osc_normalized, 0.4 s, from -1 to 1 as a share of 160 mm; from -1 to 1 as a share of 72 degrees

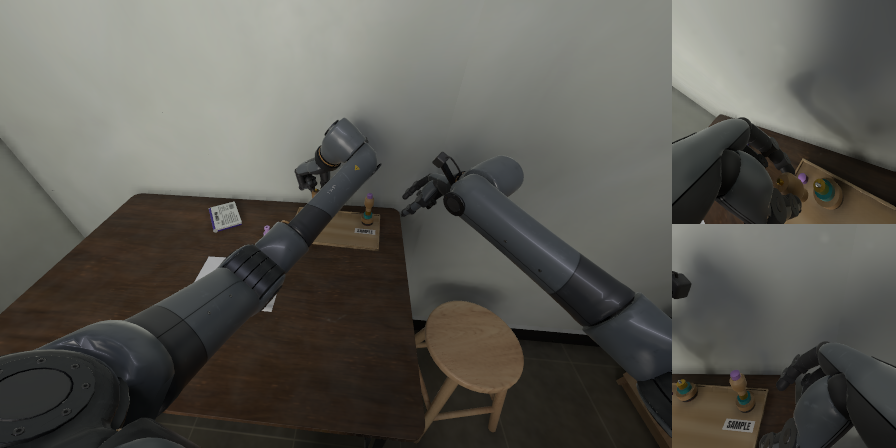R 699 52 142, -9 62 -78, 100 3 -8, 31, tips 17 13 124, 26 79 125, 6 44 75, -13 40 67. L 709 309 105, 0 0 -100, -28 -96 0, 9, tips 16 -28 123, 25 -63 125, 6 -45 63, -14 -43 56. Base. Head 21 41. Camera 129 30 553, 70 26 -66, 35 -94 0

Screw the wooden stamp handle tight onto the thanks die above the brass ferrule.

[0.000, 0.000, 0.000, 0.000, 0.000, 0.000, 0.34, 0.000, 0.000, 0.000, 0.000, 0.000, 0.000, 0.000, 0.000, 0.000, 0.000, 0.000, 0.000, 0.060, -0.001, 0.003, 0.000, 0.000, 0.000, 1.00, 0.000, 0.000, 0.000, 0.000, 0.000, 0.000, 0.000, 0.000, 0.000, 0.000, 0.000, 0.000, 0.000, 0.000, 0.000, 0.000, 0.000]
